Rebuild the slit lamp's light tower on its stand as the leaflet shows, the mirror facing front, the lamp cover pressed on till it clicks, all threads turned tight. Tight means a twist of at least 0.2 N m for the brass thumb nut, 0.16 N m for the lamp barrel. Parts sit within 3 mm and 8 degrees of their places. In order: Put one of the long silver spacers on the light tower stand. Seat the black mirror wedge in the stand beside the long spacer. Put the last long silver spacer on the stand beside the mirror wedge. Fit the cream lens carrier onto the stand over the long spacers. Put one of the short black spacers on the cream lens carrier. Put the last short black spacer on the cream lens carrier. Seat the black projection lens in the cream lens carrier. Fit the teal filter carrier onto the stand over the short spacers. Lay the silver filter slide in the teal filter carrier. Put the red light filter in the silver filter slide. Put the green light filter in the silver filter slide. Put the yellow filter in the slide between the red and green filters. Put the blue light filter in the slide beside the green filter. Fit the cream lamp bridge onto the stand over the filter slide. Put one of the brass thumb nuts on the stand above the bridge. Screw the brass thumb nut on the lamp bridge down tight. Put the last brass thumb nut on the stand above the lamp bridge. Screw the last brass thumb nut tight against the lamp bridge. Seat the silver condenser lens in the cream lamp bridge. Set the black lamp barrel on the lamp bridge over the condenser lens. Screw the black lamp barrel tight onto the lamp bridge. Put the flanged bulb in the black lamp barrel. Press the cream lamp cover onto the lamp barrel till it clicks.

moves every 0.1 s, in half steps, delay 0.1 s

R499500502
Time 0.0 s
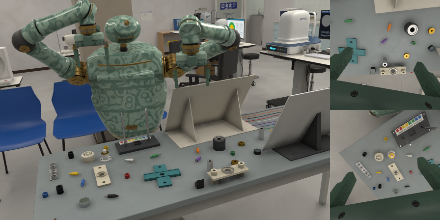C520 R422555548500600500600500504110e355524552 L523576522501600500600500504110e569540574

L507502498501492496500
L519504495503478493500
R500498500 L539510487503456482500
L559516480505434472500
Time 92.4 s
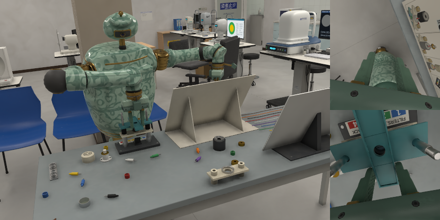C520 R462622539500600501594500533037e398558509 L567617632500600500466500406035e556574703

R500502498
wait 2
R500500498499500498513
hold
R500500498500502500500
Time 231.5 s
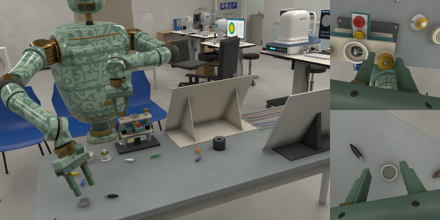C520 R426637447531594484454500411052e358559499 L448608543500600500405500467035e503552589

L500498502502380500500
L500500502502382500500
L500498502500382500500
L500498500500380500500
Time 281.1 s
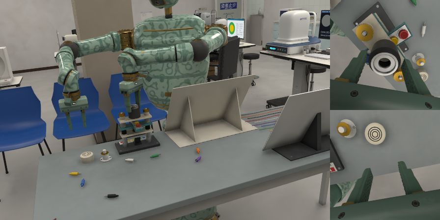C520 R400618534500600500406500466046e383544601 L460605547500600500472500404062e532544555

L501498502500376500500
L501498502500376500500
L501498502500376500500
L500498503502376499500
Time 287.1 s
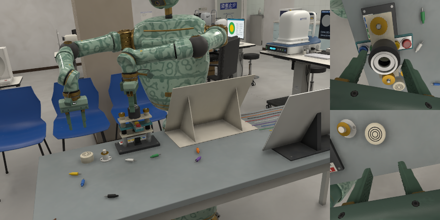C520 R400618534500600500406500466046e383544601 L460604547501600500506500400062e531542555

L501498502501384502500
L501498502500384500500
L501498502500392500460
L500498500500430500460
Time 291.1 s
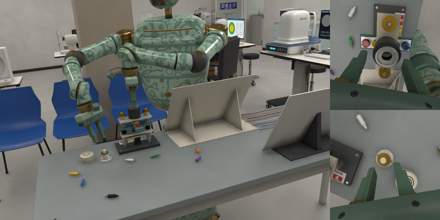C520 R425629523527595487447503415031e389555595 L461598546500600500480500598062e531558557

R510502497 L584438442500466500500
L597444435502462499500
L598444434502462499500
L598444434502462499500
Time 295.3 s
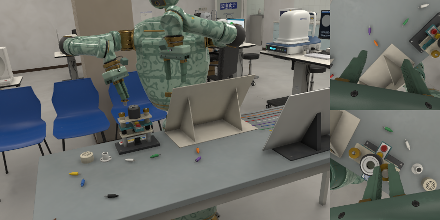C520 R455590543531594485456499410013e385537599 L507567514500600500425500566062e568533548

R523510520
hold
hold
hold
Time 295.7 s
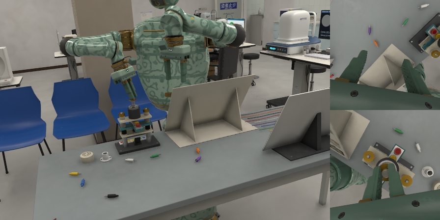C520 R460592547531594485457500410013e386538598 L507567514500600500425500566062e568533548

R500508500
R500516500
R501520502
R501520502
R500520500498500501500
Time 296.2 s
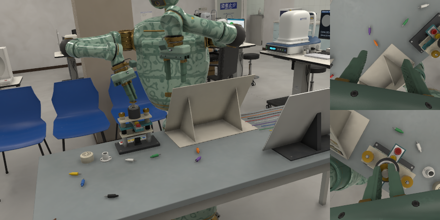C520 R460595547531594486457501410013e386540597 L507567514500600500425500566062e568533548

R500520500
R500520503
R500520503
R500512500
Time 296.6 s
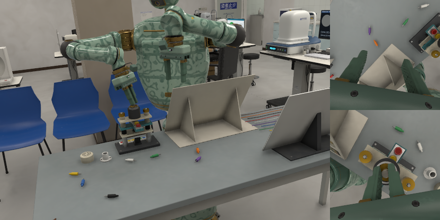C520 R460599547531594485457500410013e386542597 L507567514500600500425500566062e568533548

R500506500
hold
hold
R500504500501500502512
hold
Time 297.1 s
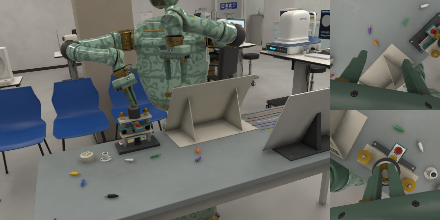C520 R460600547531594485457500410013e386543597 L507567514500600500425500566062e568533548

hold
hold
R497492500
R490476500
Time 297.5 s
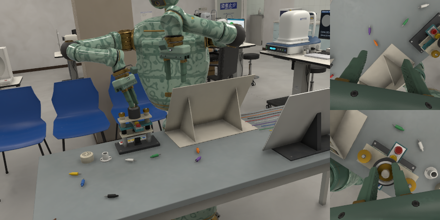C520 R460601547530594486457500410025e386543597 L507567514500600500425500566062e568533548

R474464495501502502500
R452460483505506506500
R429476468508512511540
R409506455511514514540
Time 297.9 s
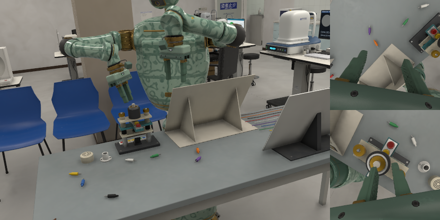C520 R451594544526596487453501412042e384538599 L507567514500600500425500566062e568533548

R400534450512516516529
R399552448510516517500
R408568454509516516500
R418584461508514514500
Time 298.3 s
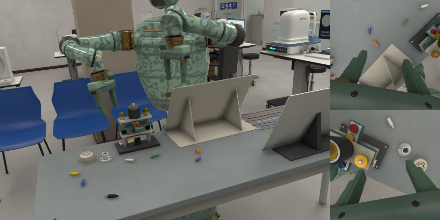C520 R433602535516598493445503417071e385538598 L507567514500600500425500566062e568533548

R426596465505512514500
R431600464505510514500
R434600465505510514500
R438596467502510513500
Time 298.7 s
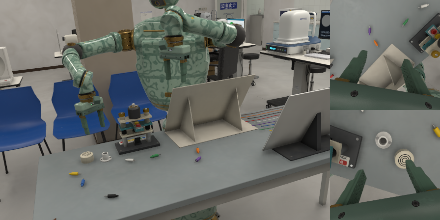C520 R418622528507600498438503422071e389545594 L507567514500600500425500566062e568533548

R445582473501510512500
R461558482502506509500
R479532488499504506500
R492514496
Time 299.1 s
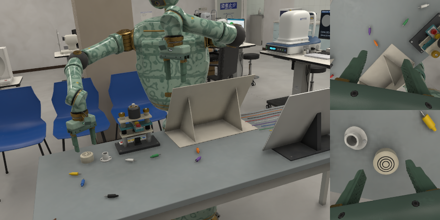C520 R408637523501600501433501426071e396554589 L507567514500600500425500566062e568533548

R499502498498500501500
hold
hold
R502518503
R504536505
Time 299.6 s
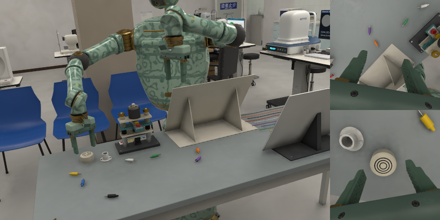C520 R407638522500600500433500426071e397555588 L507567514500600500425500566062e568533548

R504548505
R502544503
R501534502
R500518500
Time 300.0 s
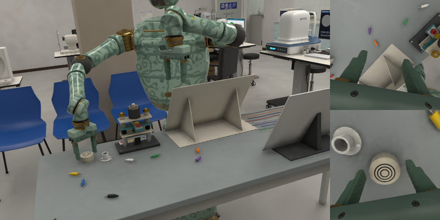C520 R408646523500600500433500426071e399560588 L507567514500600500425500566062e568533548

R500508500
hold
hold
R501498502500500500460
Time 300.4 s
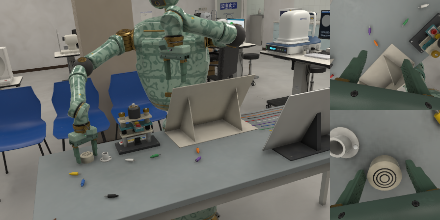C520 R407649523500600500433500426071e401562587 L507567514500600500425500566062e568533548

R501498502500500500460
R501498502500500500460
R500500500500500500490
R500500500500500500490
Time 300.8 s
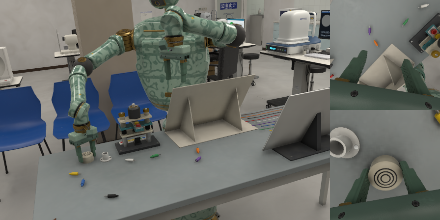C520 R408649523500600500433500426053e400562587 L507567514500600500425500566062e568533548

R501498502500500500490
hold
hold
hold
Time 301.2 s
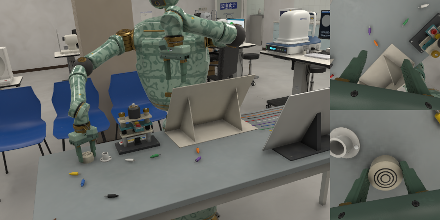C520 R408649523500600500433500426053e400562587 L507567514500600500425500566062e568533548

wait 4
R500498503
hold
hold
hold
R501480502
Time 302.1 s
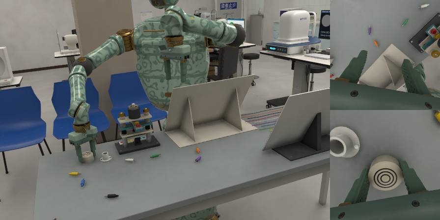C520 R408649524500600500433500426053e400562588 L507567514500600500425500566062e568533548

R505456504
R518424511
R536402521
R553392528
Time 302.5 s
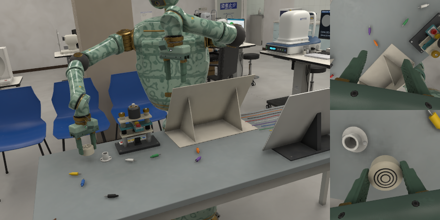C520 R410638525500600499433499426053e396557589 L507567514500600500425500566062e568533548

R565392534
R569392536504498499500
R570392537
R574396539
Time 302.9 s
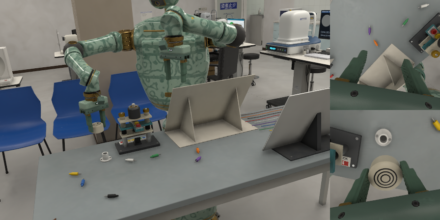C520 R425613531500600499434499425053e390540592 L507567514500600500425500566062e568533548

R580402540502498499500
R591412545
R600430547503498500500
R601460549
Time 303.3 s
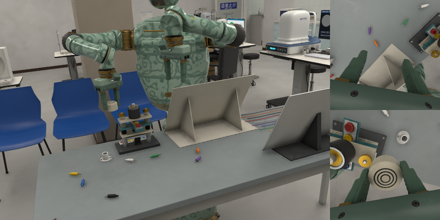C520 R440596539500600499434499425053e391533592 L507567514500600500425500566062e568533548

R596486545
R575506537502498499500
R552514526
R526510515
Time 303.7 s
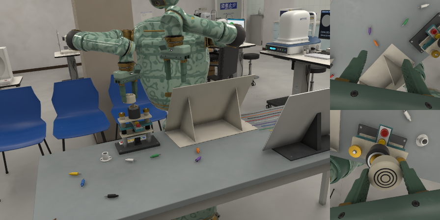C520 R457594547499600500435500424053e398530586 L507567514500600500425500566062e568533548

R509504506
hold
hold
R501514502
R501528502
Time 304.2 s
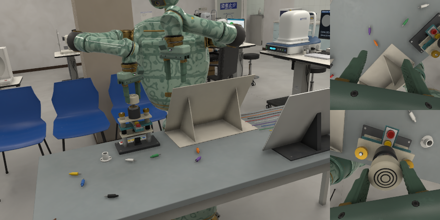C520 R460595548500600500435500424053e399531585 L507567514500600500425500566062e568533548

R501530502
R500522500
R501518502
R501516502
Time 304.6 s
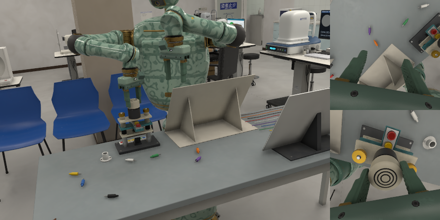C520 R460600548500600500435500424053e400535585 L507567514500600500425500566062e568533548

R501518502
R500524500
R500524500
hold
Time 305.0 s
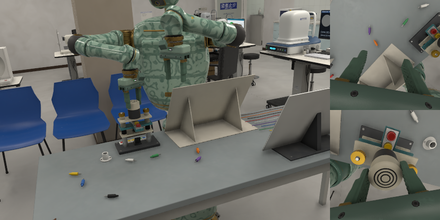C520 R460601548500600499435499424053e399535585 L507567515500600500425500566062e568533548

hold
R501516502
R501508502
R501502502
R501494502
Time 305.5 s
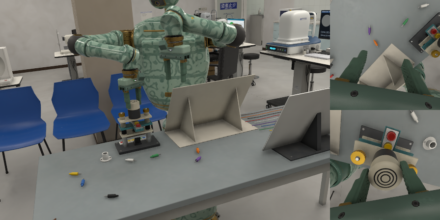C520 R460601548500600499435499424053e399535585 L507567514500600500425500566062e568533548

hold
hold
hold
R503494500500500500513
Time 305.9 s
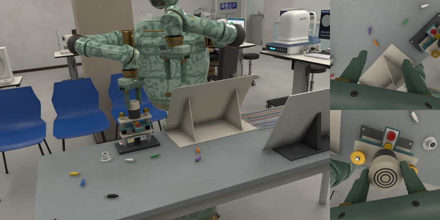C520 R460601548500600499435499424053e399535585 L507567514500600500425500566062e568533548

hold
hold
hold
R498490501
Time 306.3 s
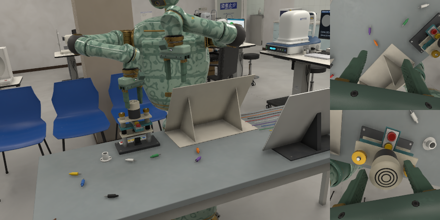C520 R460601548500600499435499424066e399535585 L507567514500600500425500566062e568533548

R500474503
R506454498
R516434491
R529422476
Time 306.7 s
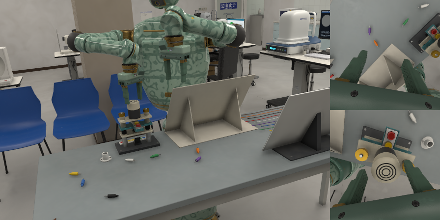C520 R461594547500600499435499424066e400532585 L507567514500600500425500566062e568533548

R547424463
R552440459
R542458469
R524476482
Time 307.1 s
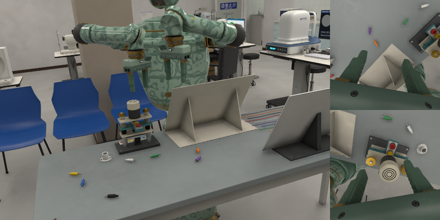C520 R469580540500600500435500424066e409523581 L508567514500600500425500566062e568533548

hold
R502498499
hold
hold
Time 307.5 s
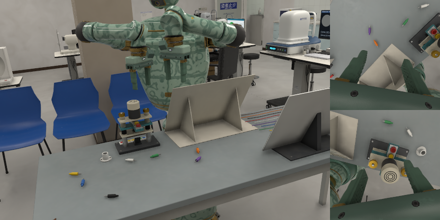C520 R471578538500600500435500424066e413522579 L507567514500600500425500566062e568533548

hold
hold
hold
hold
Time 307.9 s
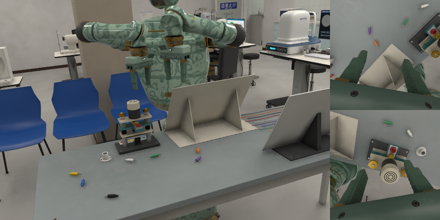C520 R471578538500600500435500424066e413522579 L507567514500600500425500566062e568533548

hold
hold
hold
hold
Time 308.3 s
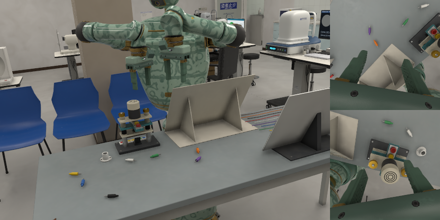C520 R471578538500600500435500424066e413522579 L507567514500600500425500566062e568533548

done
